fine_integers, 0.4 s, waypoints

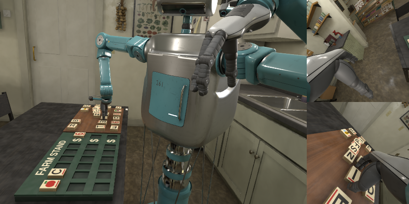R 101 -546 783, 0 0 -100, -55 -84 0, 58, tips 15 10 124, 21 84 125, 4 84 125. L 387 339 1183, 0 0 -100, -100 0 0, 96, tips 15 12 123, 21 -106 124, 4 -106 125. Base. Camera 709 509 1234, -68 -69 -27, -73 68 9
10059,-54562,78312,-30095,8952,7,5846,1512,1019,12430,2091,8356,12542,404,8373,12550,38713,33882,118290,22209,-22209,-3,9600,1520,1203,12308,2118,-10568,12423,412,-10621,12529,0,0,0

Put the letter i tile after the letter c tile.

10059,-54562,77912,-30107,8951,-4,4594,1518,1653,12432,2088,7782,12543,407,7902,12552,38749,33951,118380,22216,-22214,3,9600,1520,1203,12308,2118,-10568,12423,412,-10621,12529,-7,7,1
